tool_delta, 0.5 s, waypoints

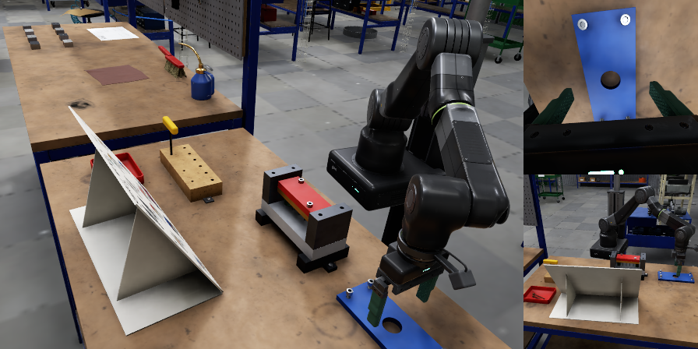R 279 558 514, 0 100 0, -87 0 -49, 110. Base. Camera 624, 3 51 86, 100 -6 0

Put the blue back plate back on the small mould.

R497500552500500499500 B500500500
